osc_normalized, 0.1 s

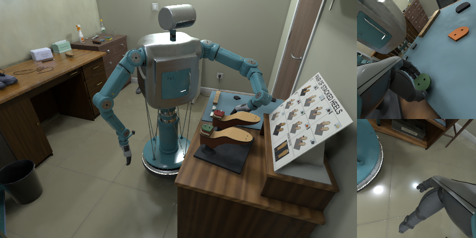R 108 -384 426, -49 -14 -86, 86 4 -50, 96, tips 15 -12 123, 21 106 124, 4 106 125. L 477 278 773, 1 0 -100, 89 45 1, 44, tips 15 -17 124, 24 -77 125, 7 -76 125. Base. Camera 1255 -525 1476, -75 37 -55, 44 90 1

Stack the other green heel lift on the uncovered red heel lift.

[0.000, 0.000, 0.000, 0.000, 0.000, 0.000, -1.00, 0.000, 0.000, 0.000, 0.000, 0.000, 0.000, 0.000, 0.000, 0.000, 0.017, -0.040, 0.115, 0.001, -0.003, 0.113, 0.38, 0.000, 0.000, 0.000, 0.000, 0.000, 0.000, 0.000, 0.000, 0.000, 0.000, 0.000, 0.000]
